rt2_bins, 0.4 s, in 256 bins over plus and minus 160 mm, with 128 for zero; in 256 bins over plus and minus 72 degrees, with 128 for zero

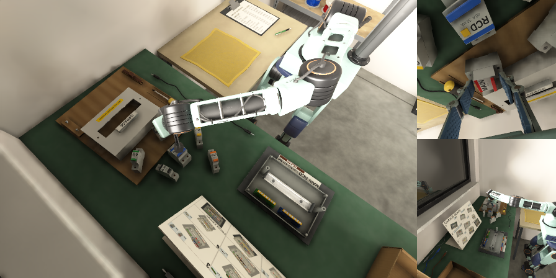R 628 -283 91, -14 -48 -87, 96 -27 0, 58. Base. Camera 830 46 755, -36 -23 -91, -63 77 6

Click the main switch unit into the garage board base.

0 128 125 123 128 128 128 148 128 128 128
